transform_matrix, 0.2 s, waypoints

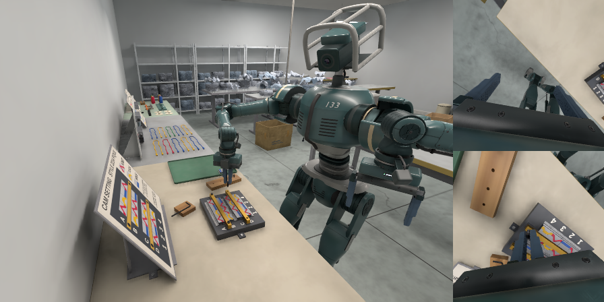R 416 -166 94, -1 0 -100, -67 74 1, 9. L 297 349 232, 0 0 -100, 39 -92 0, 110. Base. Camera 839 556 574, -46 -80 -38, -86 50 0
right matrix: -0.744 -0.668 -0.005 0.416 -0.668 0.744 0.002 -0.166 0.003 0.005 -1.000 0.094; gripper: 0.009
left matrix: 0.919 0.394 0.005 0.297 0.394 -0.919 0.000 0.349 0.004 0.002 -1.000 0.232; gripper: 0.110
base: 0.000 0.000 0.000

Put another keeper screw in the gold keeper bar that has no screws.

right matrix: -0.677 -0.736 0.003 0.420 -0.736 0.677 0.000 -0.158 -0.002 -0.002 -1.000 0.088; gripper: 0.000
